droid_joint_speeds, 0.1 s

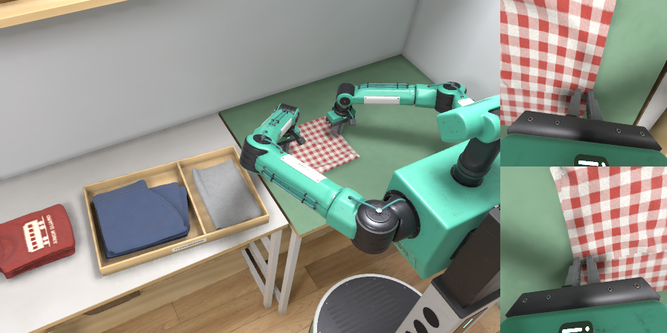R joints 76 23 -92 72 79 -78 -129, 684 -124 796, 0 0 -100, 1 100 0, 12. L joints 87 23 -111 73 94 -67 -131, 684 137 796, -1 0 -100, 1 100 0, 12. Torso joints 617. Base. Camera -338 843 2166, 57 -31 -76, -45 -89 3

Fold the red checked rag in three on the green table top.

[0.08, 0.14, 0.03, 0.35, 0.00, -0.11, 0.20, 0.89, 0.13, 0.12, -0.01, 0.32, -0.02, -0.04, 0.18, 0.89, -0.011, 0.000, 0.000, 0.00]
